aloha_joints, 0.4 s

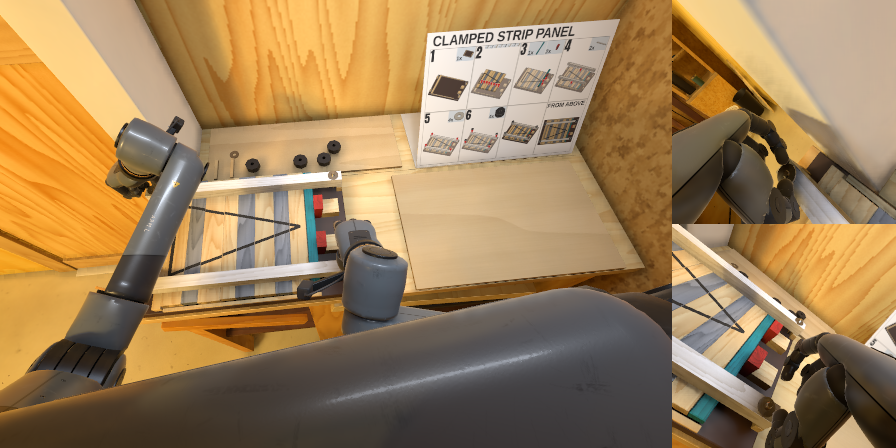R joints -4 40 -66 136 -25 -89 78, 322 -78 105, 0 1 -100, 99 -13 0, 19, tips 17 22 108, 26 71 109, 6 43 74, -13 40 66. L joints 16 20 -22 88 -12 -95 88, 573 306 79, 0 0 -100, -40 -92 0, 8, tips 17 -28 108, 25 -61 109, 6 -44 66, -13 -41 59. Torso joints 835. Base. Head -12 63. Camera 112 -13 679, 44 -9 -89, -21 -98 0
[0.282, 0.350, -0.388, 1.545, -0.216, -1.659, 1.537, 0.08, 0.017, -0.028, 0.108, 0.025, -0.061, 0.109, 0.006, -0.044, 0.066, -0.013, -0.041, 0.059, -0.078, 0.693, -1.161, 2.378, -0.443, -1.556, 1.355, 0.20, 0.017, 0.022, 0.108, 0.026, 0.071, 0.109, 0.006, 0.043, 0.074, -0.013, 0.040, 0.066, 0.835, 0.000, 0.000, 0.000, -0.209, 1.102]

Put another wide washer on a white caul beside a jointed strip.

[0.281, 0.346, -0.392, 1.528, -0.218, -1.644, 1.544, 0.00, 0.018, -0.031, 0.106, 0.025, -0.057, 0.107, 0.006, -0.044, 0.066, -0.013, -0.041, 0.059, -0.078, 0.693, -1.161, 2.378, -0.443, -1.556, 1.355, 0.20, 0.017, 0.022, 0.108, 0.026, 0.071, 0.109, 0.006, 0.044, 0.074, -0.013, 0.040, 0.066, 0.835, 0.000, 0.000, 0.000, -0.211, 1.099]
